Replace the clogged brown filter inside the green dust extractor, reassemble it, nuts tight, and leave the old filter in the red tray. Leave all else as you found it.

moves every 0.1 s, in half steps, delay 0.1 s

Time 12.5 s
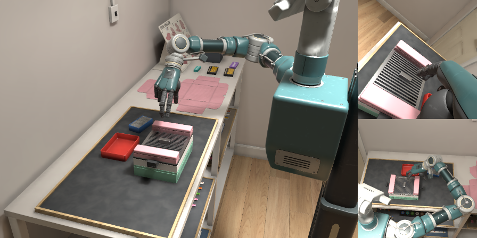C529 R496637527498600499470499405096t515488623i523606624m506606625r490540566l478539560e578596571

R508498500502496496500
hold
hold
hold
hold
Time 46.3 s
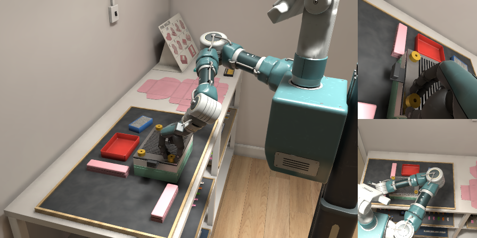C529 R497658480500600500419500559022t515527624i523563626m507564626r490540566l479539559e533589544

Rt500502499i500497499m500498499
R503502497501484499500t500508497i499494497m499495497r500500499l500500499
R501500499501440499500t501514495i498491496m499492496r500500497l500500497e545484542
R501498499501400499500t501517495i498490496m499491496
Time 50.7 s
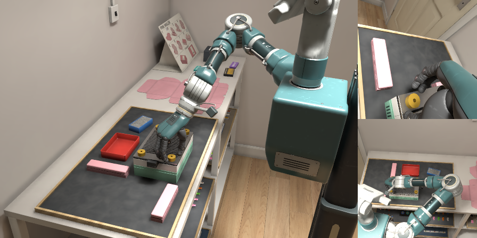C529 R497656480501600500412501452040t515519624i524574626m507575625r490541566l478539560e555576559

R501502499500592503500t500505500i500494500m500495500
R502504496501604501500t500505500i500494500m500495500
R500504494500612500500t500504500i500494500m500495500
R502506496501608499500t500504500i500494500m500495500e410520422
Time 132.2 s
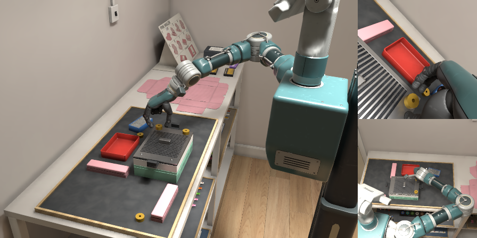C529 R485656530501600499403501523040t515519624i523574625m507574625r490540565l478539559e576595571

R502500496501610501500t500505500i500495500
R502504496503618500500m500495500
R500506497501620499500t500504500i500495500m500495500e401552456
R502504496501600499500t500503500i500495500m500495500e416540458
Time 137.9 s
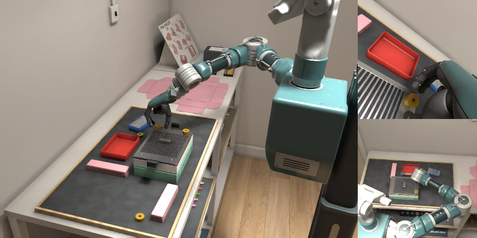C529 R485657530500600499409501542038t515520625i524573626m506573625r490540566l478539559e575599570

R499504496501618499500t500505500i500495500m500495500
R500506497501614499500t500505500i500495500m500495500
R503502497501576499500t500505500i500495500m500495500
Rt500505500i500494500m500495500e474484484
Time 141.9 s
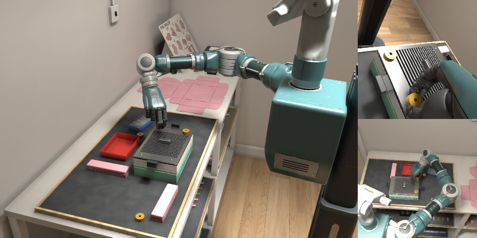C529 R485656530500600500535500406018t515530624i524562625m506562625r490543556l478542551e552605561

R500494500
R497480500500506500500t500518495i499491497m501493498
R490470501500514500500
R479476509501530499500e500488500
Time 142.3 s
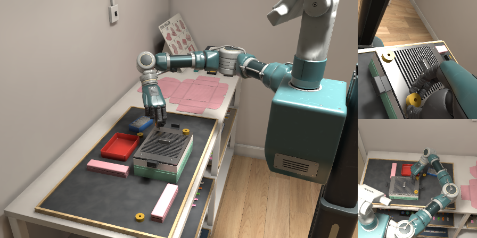C529 R484653530500600500530500405017t514530624i524562625m507563626r490543556l478542551e552604561

R464488517501548499500e504492502
R453502523500564500500e507500504
R445514527501574501500t503517494m499491496e515504508
R444520528501578501500e510506507
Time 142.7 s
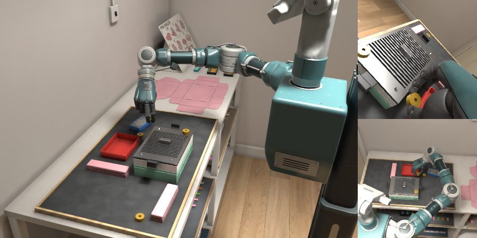C529 R474653536501600500486500401017t513530624i524561625m507564626r490543556l478542551e554603562

R443524527501578501500e514508506
R443528527501578501500e510506505
R444528528501576501500e501504501
R444526528501576501500t504517495e496500498
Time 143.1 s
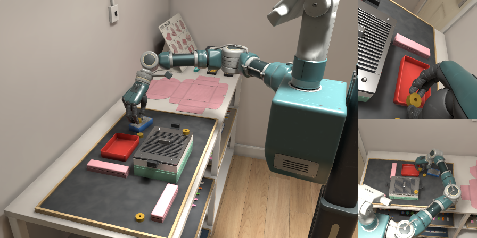C529 R461658542501600500434500425017t514530624i524561625m506563626r490543556l478542551e555604563

R443528527501576501500e489494494
R446528524501574501500
R450526523504568502500
R456528520504560502500
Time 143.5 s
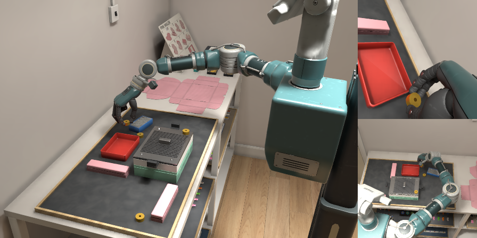C529 R449665549501600499404501471017t516530624i524562625m506563625r490543556l478542551e552602561

R461532517501552501500
R471542510501538501500
R483546505501526501500e475508482
R493542501
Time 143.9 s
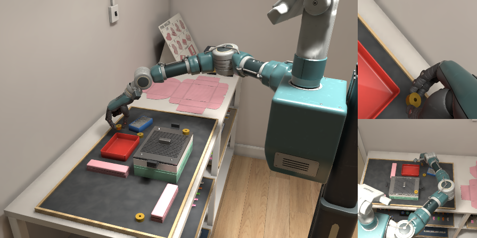C529 R443674552501600499400501500017t516530624i524562625m506563625r490543556l478542551e546603557

R499532499
R503522497
R503512497
hold
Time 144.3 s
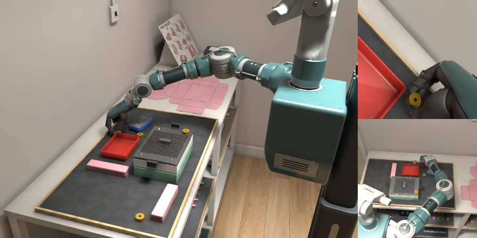C529 R442679552500600499400500502017t516530624i524562625m506563625r490543556l478542551e545605556

hold
Rt501512497i498494498m500495498
Rt500503500i500499500m500499500
Rt500499500i500501500m500501500
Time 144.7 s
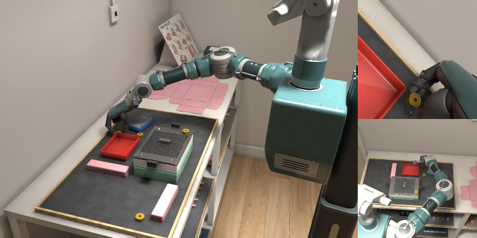C529 R442679552500600500400500501018t516529624i524562625m506563625r490543556l478542551e545605556

Rt500499500i500502500m500502500
Rt500498500i500502500m500502500
Rt500498500i500503500m500503500
Rt500493500i500509500m500508500r500499502l500499501
Rt500490500i500512500m500510500r500497503l501497503
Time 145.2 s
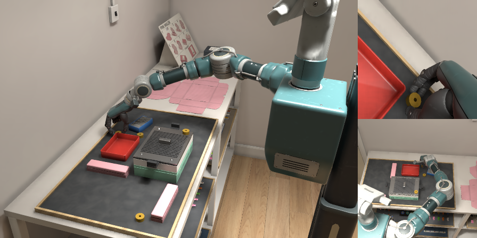C529 R442679552500600500400500502024t516527624i524566625m506567625r490543556l478541551e545605556

Rt499489500i499512500m500510500r500498506l500498505
Rt499491500i499508500m500507500r500499504
R502498496i499505500l500500502
R502488496t500502500i500501500m500500501r500500505l501500504
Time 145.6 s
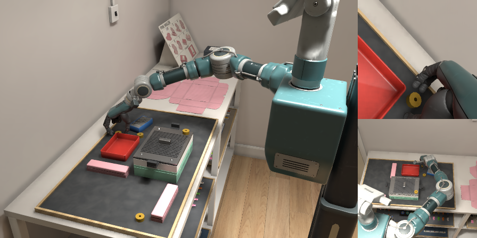C529 R442679552500600500400500501046t515515624i523576625m506576625r490541561l478539556e545605556

R503474497501502499500t501510499i500498500m500498500r500500504l501500503
R506464497501504499500t501517498i500493500m500494499r499500500l501501500
R514460492500508500500t500500501i501500500m500499500r500500499l500500499
R532454484500516500500t499495501i500500501r500500501l500500501
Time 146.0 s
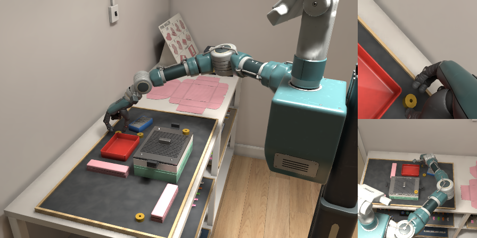C529 R443674552501600500400501504031t516527623i523573625m506573625r490541564l479540558e546603557

R550446477501526501500i500501500
R572444468501536501500t500497500r500500502e549440525
R585444461500544500500
R589446457500548500500
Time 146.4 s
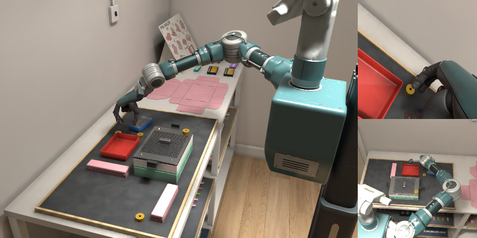C529 R458661546500600500404500529040t515520625i523574625m506574625r490540566l479539559e558589563

R589448457500548497500
R592454457500548497500e532468508
R595462457499550499500e525470504
R598478455499552499500e514480500
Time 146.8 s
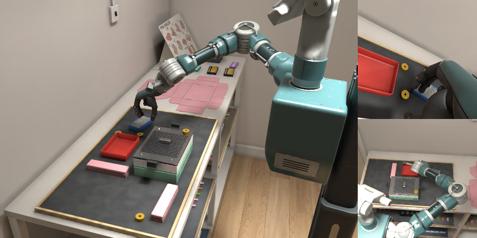C529 R475652538500600500418500558040t515519624i523574625m506574625r490540566l479539559e564584565

R599488453500552497500e504486499
R599492453500552497500e495488494
R596496456500550497500
R583502460500544497500
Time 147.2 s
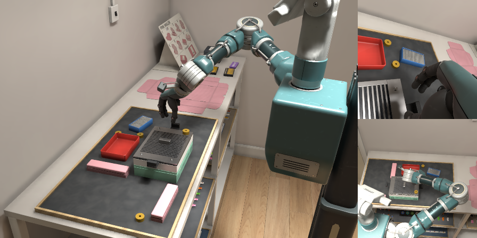C529 R499649528499600500450500587040t515519624i523574625m506574625r490540566l479539559e566579565

R566508468500536497500
R545518477500524497500
R527520485500514497500
R513514490
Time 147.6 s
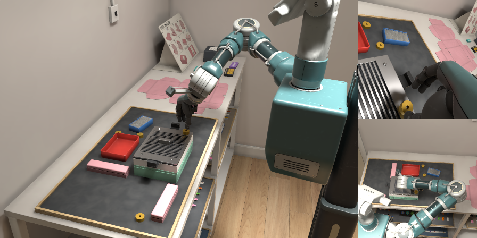C529 R509652523499600500468500595040t515519624i523574625m506574625r490540566l479539559e562581564

R506504495500502497500
hold
hold
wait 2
R499500496
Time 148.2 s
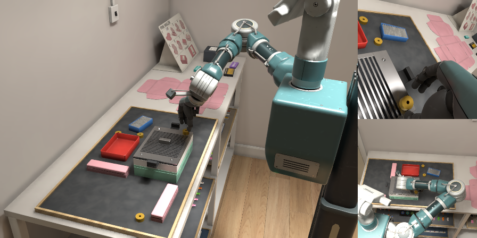C529 R510653523501600500469500595040t515519624i523574625m506574625r490540566l479539559e562581564

hold
hold
hold
R501506499e497496500
R501514499
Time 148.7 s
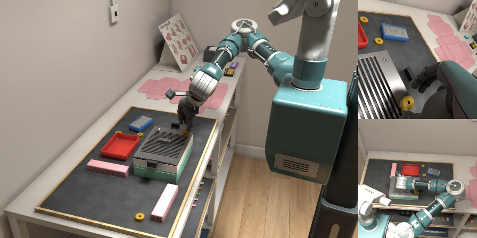C529 R510653522501600500469500595040t515519624i523574625m506574625r490540566l479539559e561581563

R502518496
R502520496t500502500i500498500m500497500
R500516497t500507499m500497499
R501512499t500502500i500499500m500498500
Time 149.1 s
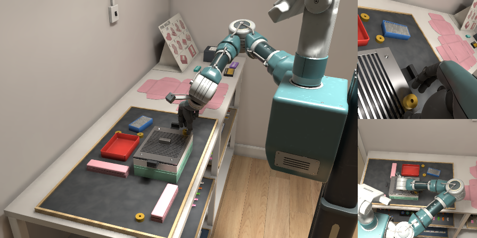C529 R510656522501600500469500595039t515520624i523573625m506574625r490540566l479539559e560582563

R501506499t500507499i500497500m500497500r500500499
Rt500498500i500499500m500500501r500499500
Rr500500501
Rt500500501i500499500m500498500r500500501
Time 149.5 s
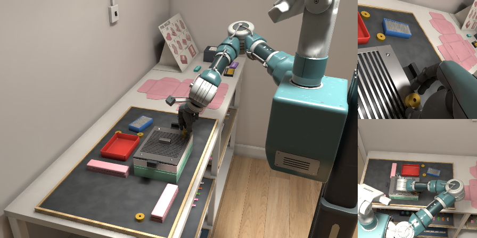C529 R510658522501600500469500595031t515524624i523571625m506571625r490540566l479539559e559584563

Rt500503500i500496500m500494499
Rt500504500m500494500
Rt500505500i500496500m500495500
Rt500504500i500496500m500496500
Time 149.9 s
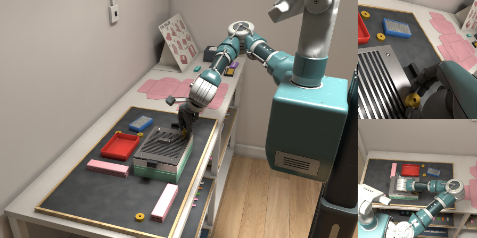C529 R510658522501600500469500595025t515526624i523567625m506565625r490540566l479539559e559584563

Rt500499500i500496500m500495500
Ri500496500m500495500
Ri500496500m500500499
R502500496t500502500i500501500m500499499
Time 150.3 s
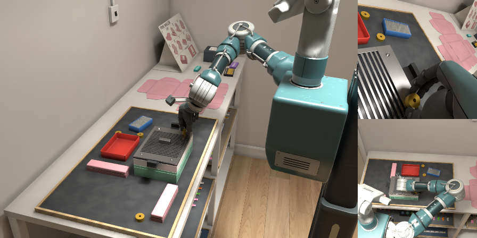C529 R510658523501600500469500595022t515525624i524563625m506562626r490540566l479539559e559584563

Rt501512498i499497499m500495498r500500498l500500499
Rt502519495i499493497m499490497r500500497l500500497
Ri499491497m499490496l501500497
Rt502518495m499489496r500500497
Ri499491498r500500497l501501498
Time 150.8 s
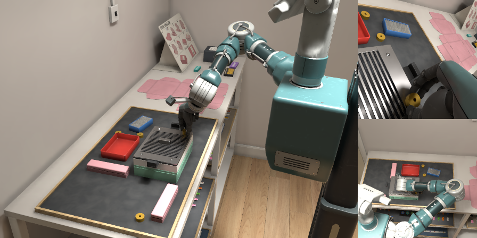C529 R510658522501600500469500595018t515529624i524563625m506562625r490540564l479539557e559584563

Rl501501498
Rr500500497l500500498
Rt501518494i498491497l500500498
R500500497500492500500t501519494m500489495r500500497l500500498
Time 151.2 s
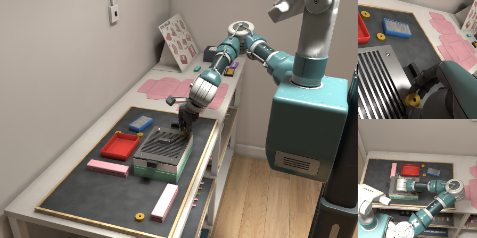C529 R510658522501600500469500595018t515529624i524562625m505561625r490540560l479540554e559584563

R500498497499450501500l500501498
R500498500499406501500t502520494r500501498l500501498e604498537
R501498499500388500500t502522492i498490496m500488494
R500498497500390500500t501525491i498489496m500488495l500501499e631514531
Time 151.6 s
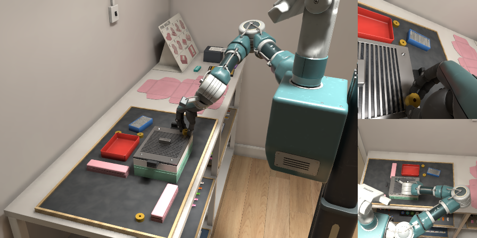C529 R510658523501600500422501563017t517529624i523562625m505560625r490541557l479541551e577584570

R500500497501418501500t499524491r499501499
R500500497500452503500
R500500497500478500500r500501499
R500500497500492500500t497517494i499491497m500491496r500501499
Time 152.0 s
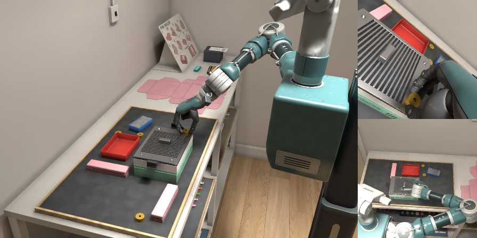C529 R510658523500600500403500525017t517530624i523562625m505561625r490541557l478542551e591586572

Rt497516495
Ri499492498r500501499
R501500499500498500500t498516495i499493498
R500498497500472500500t498515496m501492497
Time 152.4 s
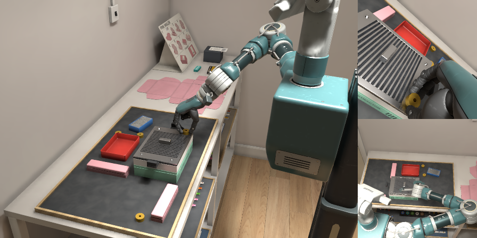C529 R510658522500600500403500523017t516529624i524562625m505561625r490543556l478542551e591586572

R500496497499442499500t497514496i499494498m501493497
R500494497499428499500t498513496e544494500
R500496497500428500500t498514496
R499496496500432500500t498515496m499491496
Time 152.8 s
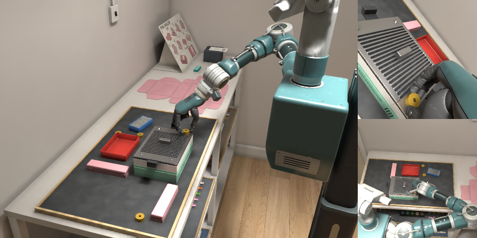C529 R509658522501600500403501476018t515529624i524562625m507561625r490543556l478542551e598585572

R500496494500436500500t499516495i499493498e500506500
R500496494499436501500t499517495m500490496e497526503
R502496496499432501500e494540505
R503496494500428500500m500491496e480544505
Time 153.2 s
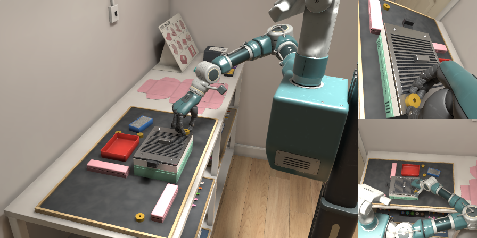C529 R509658522500600500425500433018t515528624i524562625m507561625r490543556l478542551e597590573

R503498494500422500500e465544503
R503498497500408500500
R503498497500394500500
R503498497499386499500
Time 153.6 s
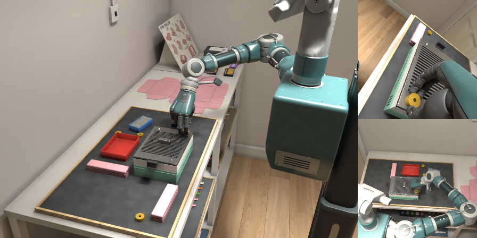C529 R510658522500600501484501401018t514529624i524562625m506561625r490543556l478542551e585596572

R503498497499384499500
R501498499500384500500e400504473
R501498499500394500500e410486469
R501498499500426500500
